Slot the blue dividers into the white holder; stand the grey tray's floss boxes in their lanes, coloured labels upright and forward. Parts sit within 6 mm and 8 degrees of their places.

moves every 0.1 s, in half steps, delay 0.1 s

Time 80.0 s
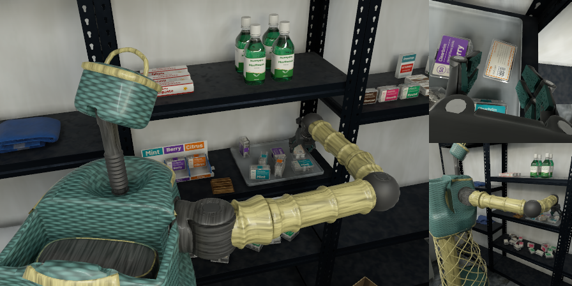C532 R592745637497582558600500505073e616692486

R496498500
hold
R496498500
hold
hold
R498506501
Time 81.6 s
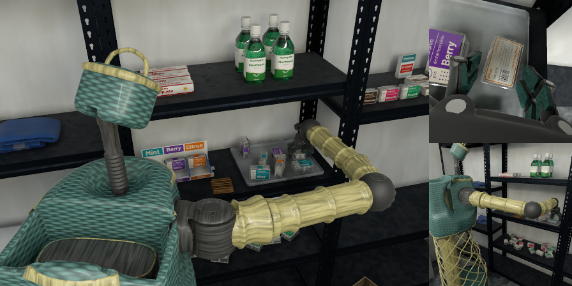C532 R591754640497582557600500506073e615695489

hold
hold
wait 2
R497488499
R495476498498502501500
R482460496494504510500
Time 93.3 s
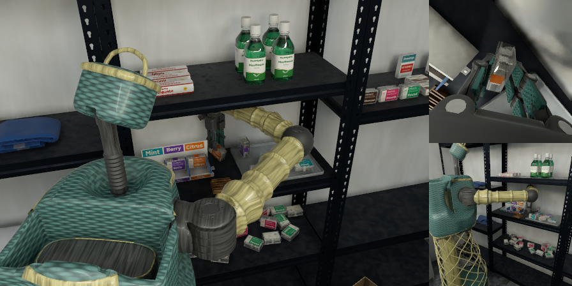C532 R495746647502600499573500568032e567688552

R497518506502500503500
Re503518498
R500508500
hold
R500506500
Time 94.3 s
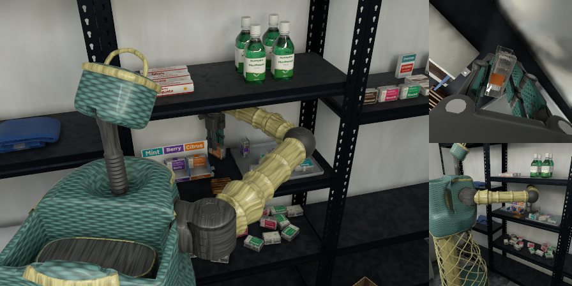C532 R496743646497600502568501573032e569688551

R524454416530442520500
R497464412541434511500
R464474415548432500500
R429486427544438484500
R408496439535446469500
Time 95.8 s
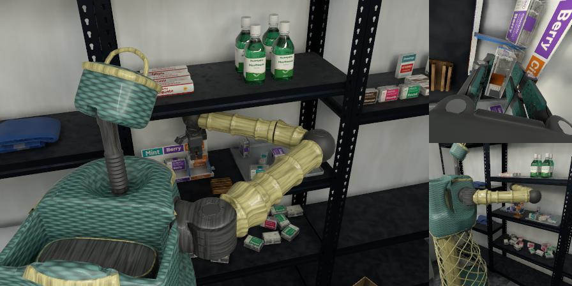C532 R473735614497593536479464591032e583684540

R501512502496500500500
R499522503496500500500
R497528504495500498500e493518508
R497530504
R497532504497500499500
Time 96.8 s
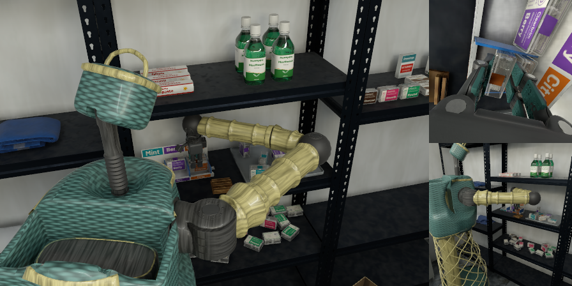C532 R473747616498595531478470593032e580689542

Re499506498
hold
hold
R500506500500500500510
R500506500500500500506
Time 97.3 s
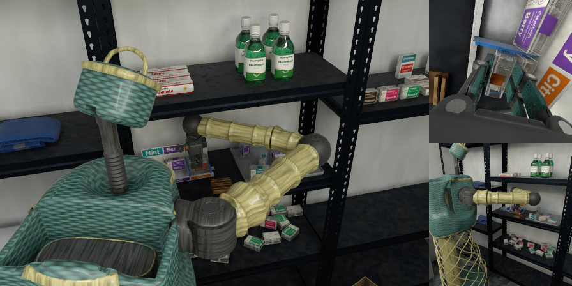C532 R473747616498595531479469593032e580690542

hold
hold
hold
hold
hold
hold
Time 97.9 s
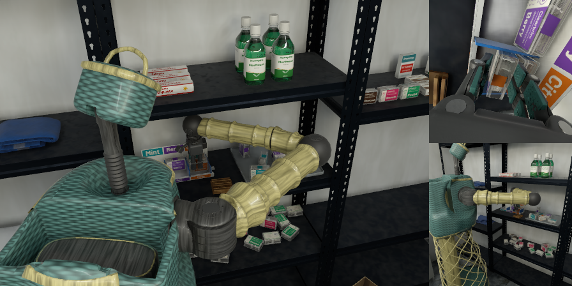C532 R473748616498595531479469593038e580691542

R498498501
R497492502
R497484506
R497476511
R497472515
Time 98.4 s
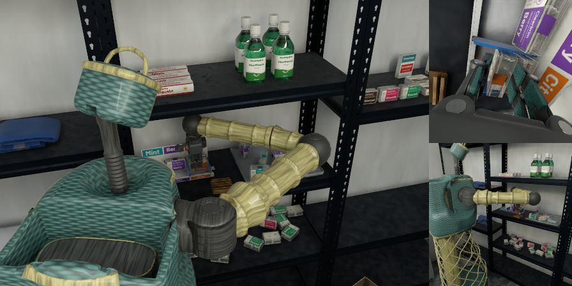C532 R473746617498595531479469593038e580689542

R506468510e500488500
R521468504499500498500e509488492
R550474499498502497500e524490477
R578482500497504495500e542488460
R598492500498502492500e550492451
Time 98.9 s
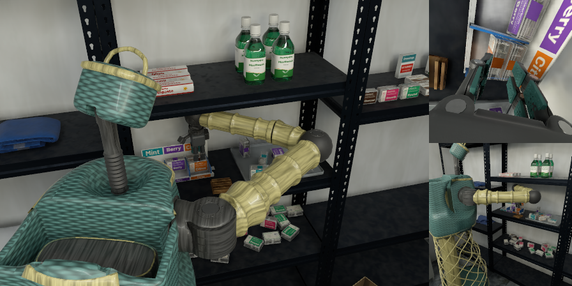C532 R478738619499595530479470593038e582686540

R612498499497502490508
R616502499495504491500e548492443
R616502499494504490517e542500449
R615502500493502488500e539498451
R616500501493502488509
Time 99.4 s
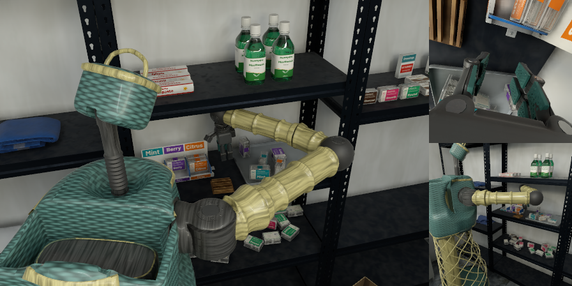C532 R509738619507596526479476595055e596684525

R616504499490504487500e532492455
R615496500490504487504e528498459
R615498500490504487500e523500464
R615498500490504487500e522494465
R615502497488502486500e517492470
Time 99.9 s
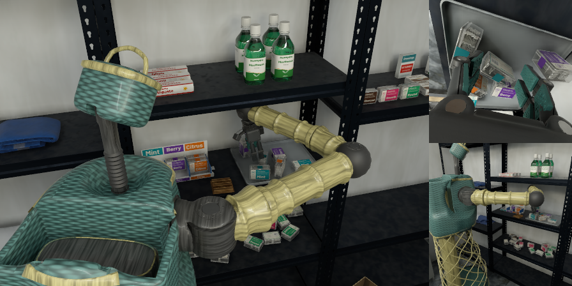C532 R542738619518597518480486597069e604682513

R614500498489502488500e515494473
R612508495490504487500e515500473
R603518492493502488500e516502471
R584526490494502490500e512506477
R563524490498502492500e510506481
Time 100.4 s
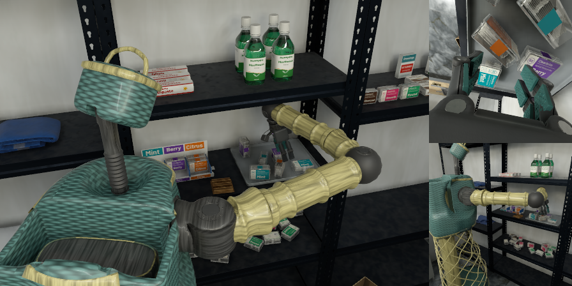C532 R573740617529595508481498598069e609681504

R541518491499500494500e510506481
R524512493
R508504498
hold
hold
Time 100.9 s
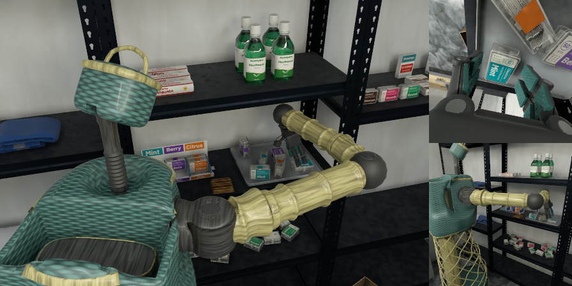C532 R585745615533594506482500598069e611683501

hold
hold
hold
R498508501
R499520503
R502532503499500498500
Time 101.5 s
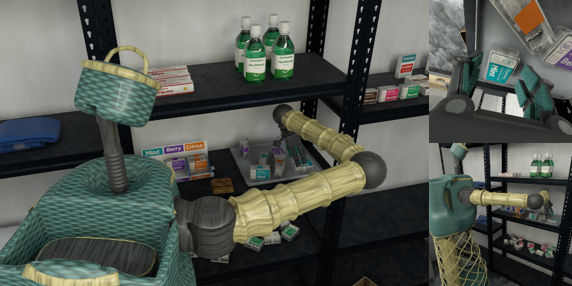C532 R584746615533594506482500598069e611683501

R504538503
R503536501
R503524501
R500510500
hold
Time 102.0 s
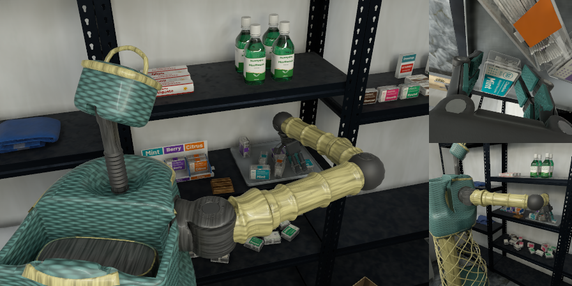C532 R585755616534594506481501598069e610685502

hold
R500498500500502500484
hold
hold
hold
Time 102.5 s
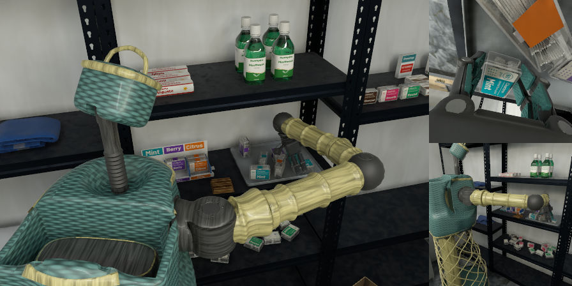C532 R585755616534594505482501598056e610685502

hold
hold
R497488499e503504496
R496474497503500501500
R490454490509502504500
R478438478516506512500
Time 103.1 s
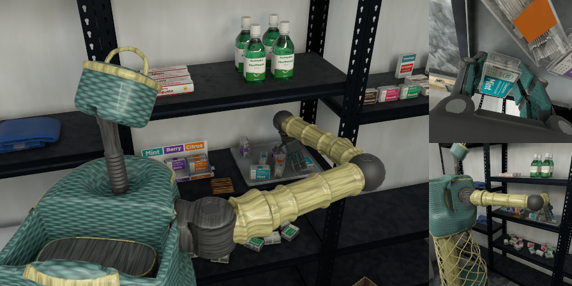C532 R585751616533594507483499598056e610685501

R456430463526510522500e527492434
R433430455533514530500e532500418
R412448451533516534500e528504420
R395468449531516538500e523506427
R386478449523516540500e515508446
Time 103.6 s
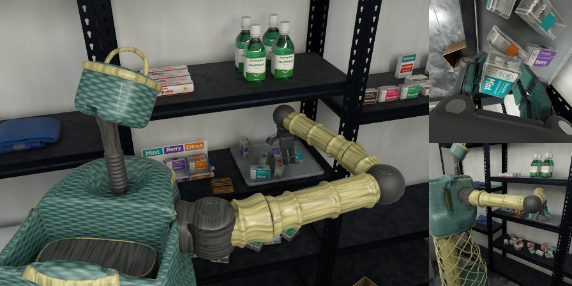C532 R568735605513594531498469595056e617683484

R382480454515516542500e511506462
R379486460510514542500e506508478
R379490465507512544500
R376496471503512546500
R373502475501512547500
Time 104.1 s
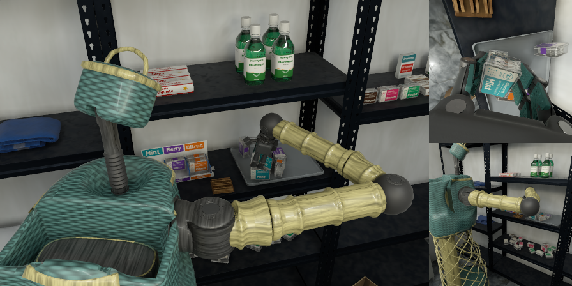C532 R536731594482589543526463589056e620685474

R373510482501510547500e496518514
R373516487502508549500
R375520490502508549500
R376520492502508549500e490536531
R374524493501506547500e486548540
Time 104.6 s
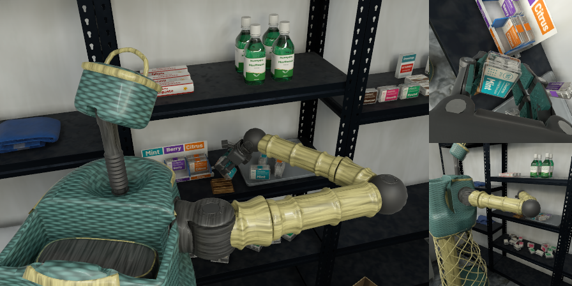C532 R502734590450572547548478585056e619689479

R374524493503504546500e479550548
R379524493504506544500e477558549
R384522490506506540500e474574547
R398518486508504535500e470588537
R414516486507504528500e471584530
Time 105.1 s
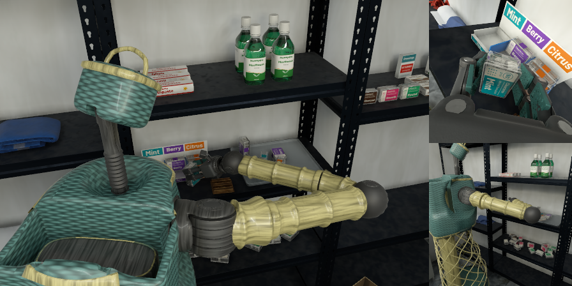C532 R470740588429546553558496582056e613704492

R440512490506502519500
R462506494504502511500
R482504496503502505500
hold
hold
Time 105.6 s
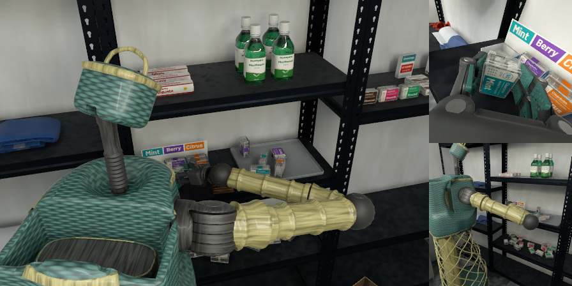C532 R458742586425535556560500580056e607720497

hold
hold
R499506498
R502512499501500502500
R502516499
R500518500499498503500
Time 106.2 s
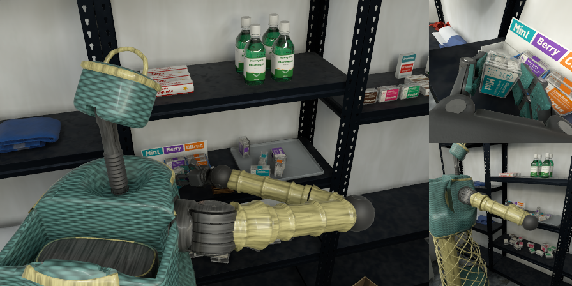C532 R459744586425534556560500580056e607722496

R499516498
R499512498500500500514
R498506501
R498504501
hold
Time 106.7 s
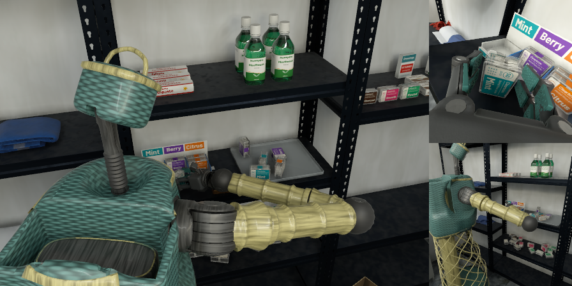C532 R459747586424533556559500580071e607723495

hold
hold
R504492495
R508484493
R513476490
R515470489
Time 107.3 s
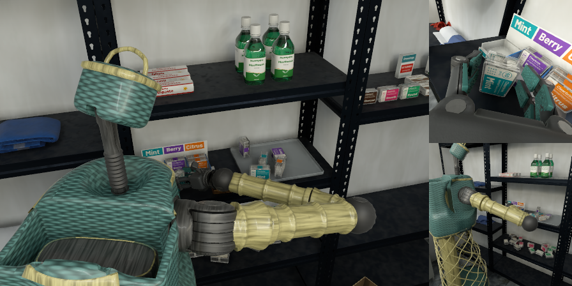C532 R460746585424533556559501580071e608722494

R517468490493500499500
R517470493485502502500
R512478500467504503500
R508484509452506504500
R503490517437510503500
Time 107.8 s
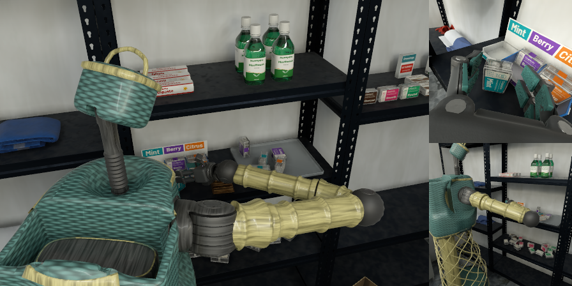C532 R464738583425540552561512578071e611710493

R499496519423514502490e480458557
R496498518417518499500e471468567
R496500518415520495482e465474572
R496500518415522493500e462478572
R496502518416522490496e455478576
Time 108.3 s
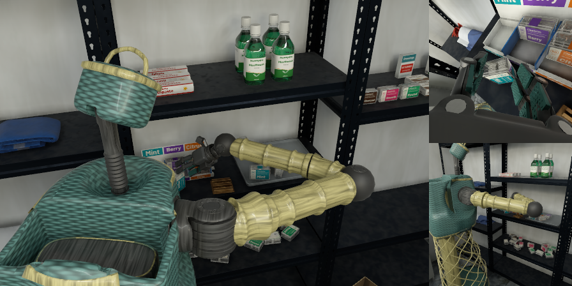C532 R464737588429566524570559542052e606699509

R496502518417522487500e453480575
R497504520418522484500e446482576
R497502520419520482500e444484573
R497502520421520478500e438486574
R496504518424518476500e435492571
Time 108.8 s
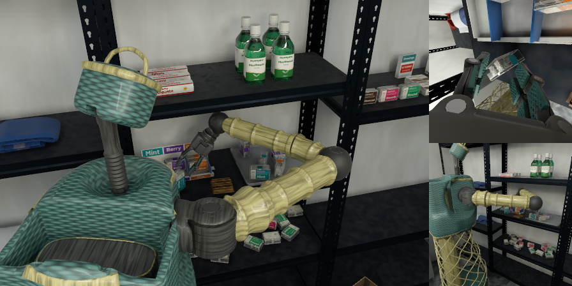C532 R464737593438576479578557476048e592694529

R498504517426516475500e437494563
R499504514435512475500e438496558
R498506513448508477500e445498549
R498504508462506482500e460502534
R498498505477504488500
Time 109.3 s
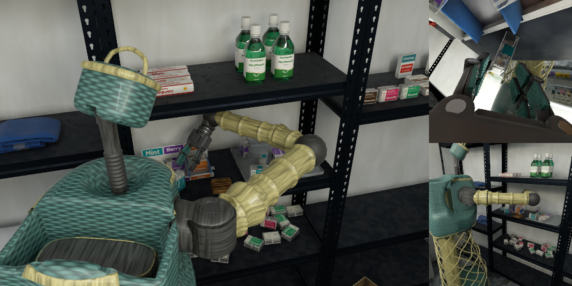C532 R464738597449562441581511442048e576692545

R500500500490500494500
R500504500496500497500
hold
hold
R499500498
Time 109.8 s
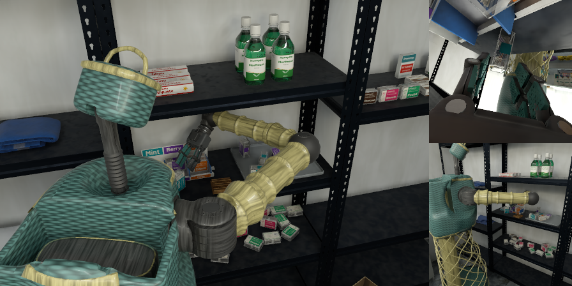C532 R464738598451558435580500440048e573692548

R494508494
R491520492501500502500
R489532488
R488538486e497522502
R488532486e499524498
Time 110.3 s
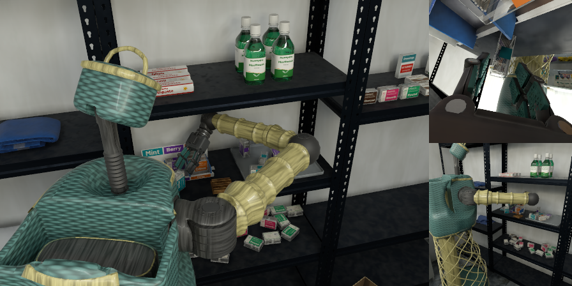C532 R462742596451558435580500440048e573693548

R491524489e501516497
R494512494e500502500
hold
hold
hold
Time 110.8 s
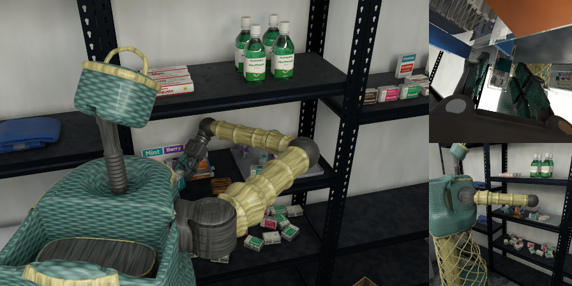C532 R460748594451558435580501440048e573697548

R500500500500500500480
hold
hold
hold
hold
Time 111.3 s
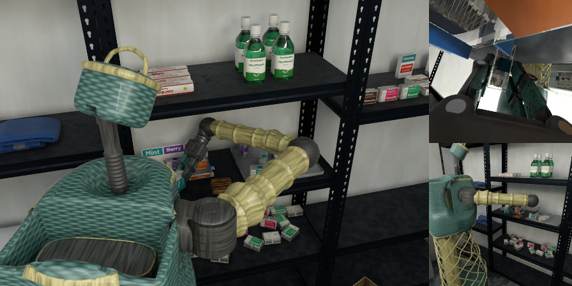C532 R460748594450558435580501440032e573697548

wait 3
R499488498
R501476497503498501500
R509472495519494510500
R520472491541490520500e547490462
R532476487561486523500e568490441
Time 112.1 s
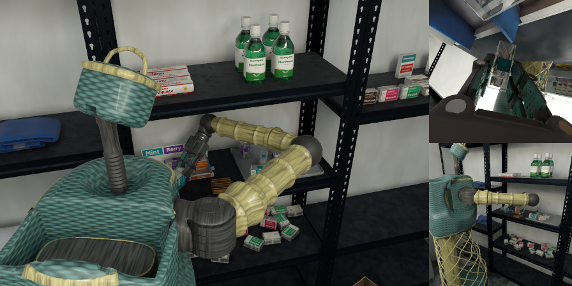C532 R462743594450562440582511443032e575694546

R535482485572484522500e578490426
R532486484574486513500e572488425
R531490485575488506500e569484422
R530496488571492499500
R528498489566498495500
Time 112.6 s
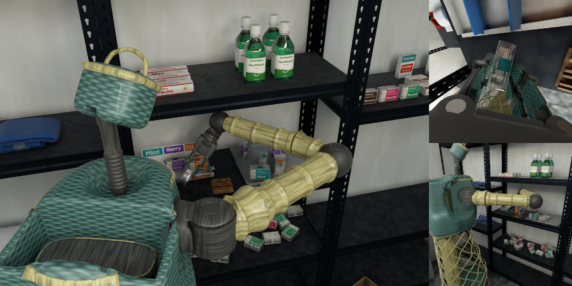C532 R471740590446583484584550478032e594691527

R526500490562504488500
R522502490556512485500
R516502491547524482500e525502463
R512502493539536483500
R504502500519552485500
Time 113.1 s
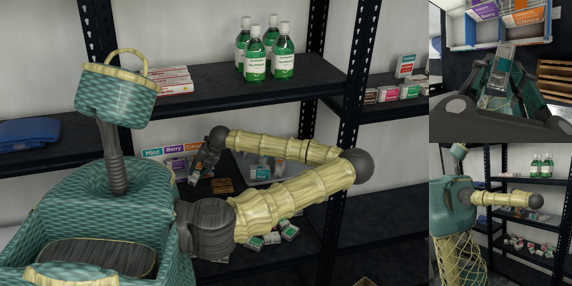C532 R477740587460585535589545493032e606686511

R496498505500568491500
R484496509479578496500
R478496510463582500500
R476498511453580501500e423520596
R479498512450574501500e426532585
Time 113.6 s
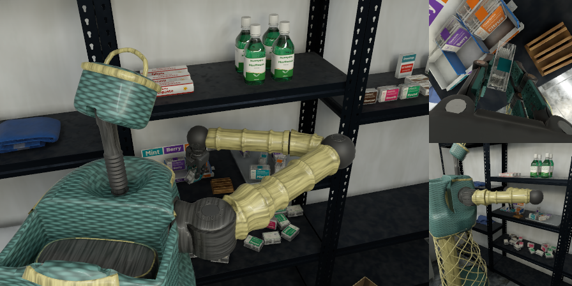C532 R474739588492592538566534433032e595682526

R481500511452562500500e435510569
R482498508460550498500e445498554
R485498506470536496500
R492498502482522496500
R498498501492510498500
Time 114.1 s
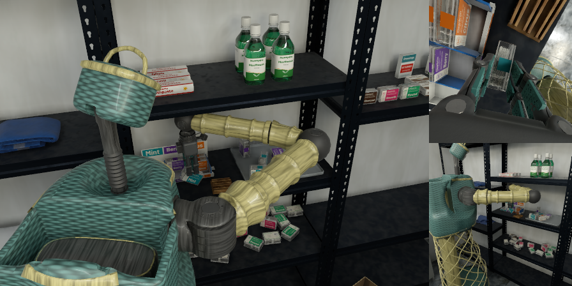C532 R470739591503600503526502403032e580685542

hold
hold
R497508499
R496518500501500502500
R491522500499502503500
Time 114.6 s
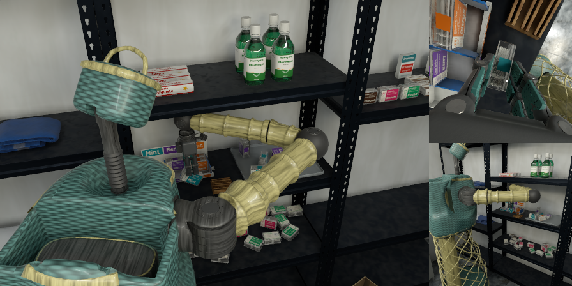C532 R470740591504600501524500403032e578685544

R485522497499502503500
R474524494499500503500e488522511
R466532492500500504500e485530511
R472534495498500505500
R482528496500500504506
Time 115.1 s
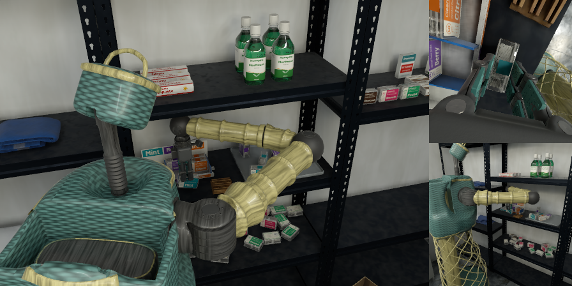C532 R464746589502600501523500403032e575690546

R491522496
R497508499499500503500
hold
hold
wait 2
R500496500
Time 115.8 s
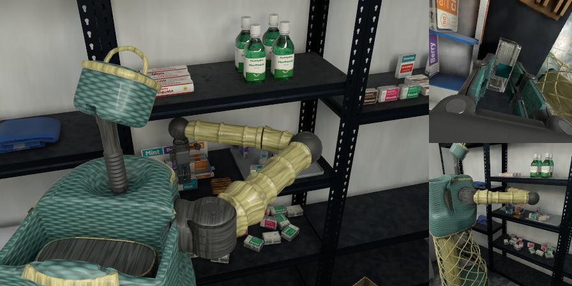C532 R462749589500600500523500403032e574691547

R498484501499498503500
R488466502504494507500e507494496
R473454506512488514500e504498495
R453452510522480522500e507500496
R435454518529478527500e505504497
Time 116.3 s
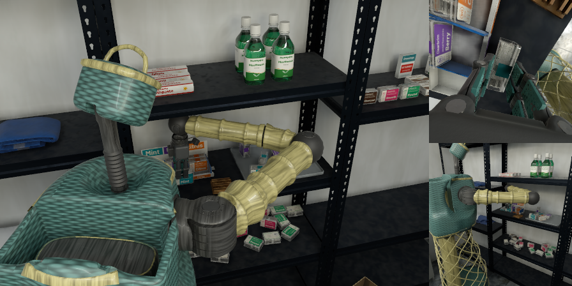C532 R458741590492599506529508405032e575690546

R418464530534482524500e488512511
R406466541536488519500e461506529
R404482549526500506500e435498548
R411492555515514494500e411482562
R432508554507524487500e403482559
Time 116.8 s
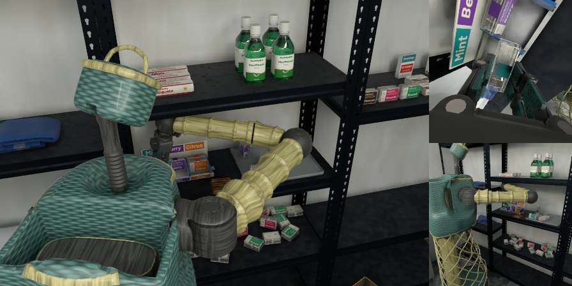C532 R435733601477592531535537414032e567690553

R458508551501526486500e416478547
R478508535500522488500e443484530
R490508519501516493500
R497502511
R499502503502502499500
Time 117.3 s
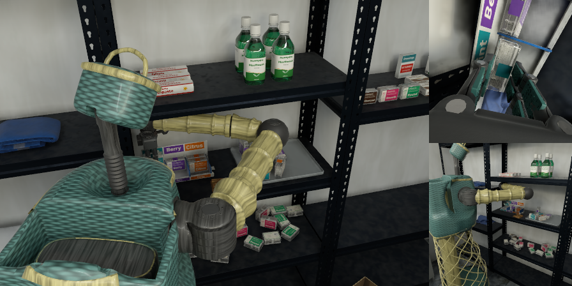C532 R426735611493594534521535409032e548686563

R499500498
hold
hold
R501506502497500499500
R502512503495500498500
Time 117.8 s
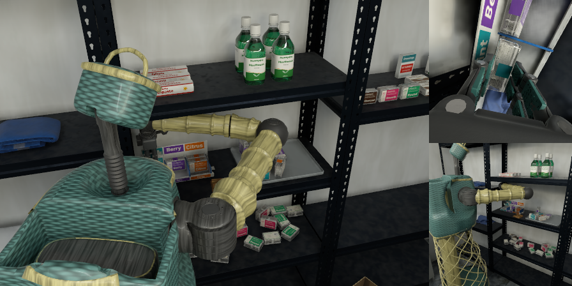C532 R426735611493593535521535409032e547686564

R500520504495500498500
R497528504495500498500
R497532504495500498500e497522502
R499530503e496524500
R500526504
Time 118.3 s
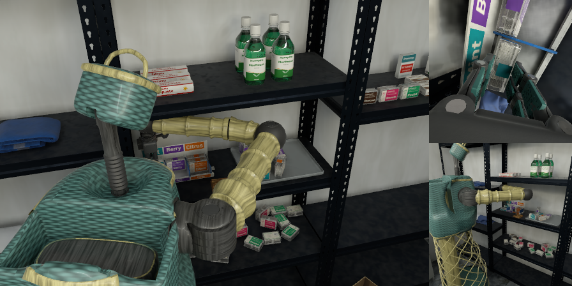C532 R426743612494595530522530407032e546689564

R497522504500500500500
R498522501
R499514503
R500508500
hold
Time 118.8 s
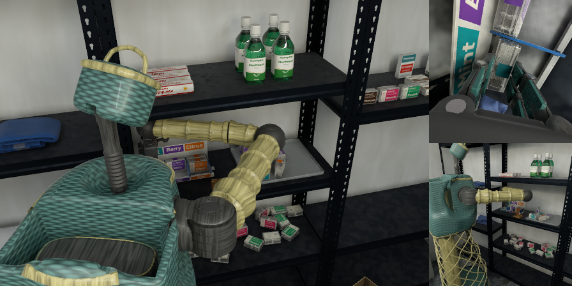C532 R426747613494595530522530407032e545692564

hold
hold
R500506500499500498510
R500506500499500498506
hold
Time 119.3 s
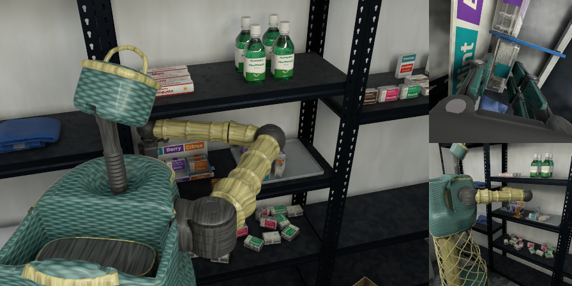C532 R426748613494595530522530407042e545692564

hold
R499494498
R499484498
R498474501e497490502
R499466503e497488502
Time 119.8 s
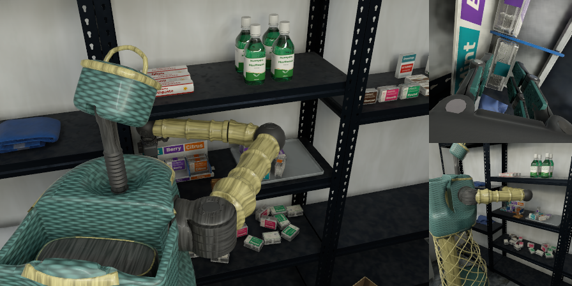C532 R426746613494595529522530407038e545691564

R513464502497496499500e511482496
R537466500497492499500e533482489
R568474498495488498500
R593484498492484498500
R612494499492478498500e591502449
